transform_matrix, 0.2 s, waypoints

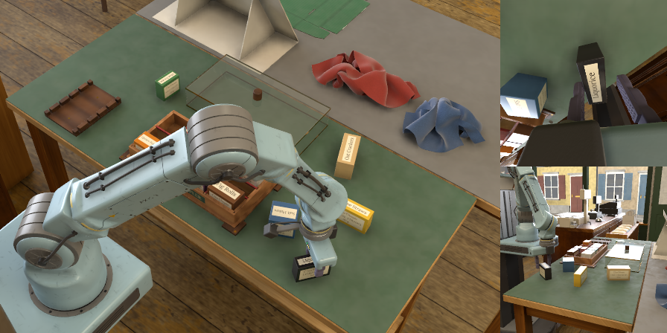R 423 -348 63, 0 0 -100, -61 -79 0, 45. Base. Camera -266 -661 1219, 53 37 -76, 60 -80 3
matrix: 0.794 -0.608 0.000 0.423 -0.608 -0.794 -0.005 -0.348 0.003 0.004 -1.000 0.063; gripper: 0.045
base: 0.000 0.000 0.000

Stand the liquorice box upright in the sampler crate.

matrix: 0.799 -0.601 0.002 0.422 -0.601 -0.799 0.003 -0.347 0.000 -0.004 -1.000 0.064; gripper: 0.005
base: 0.000 -0.001 0.000
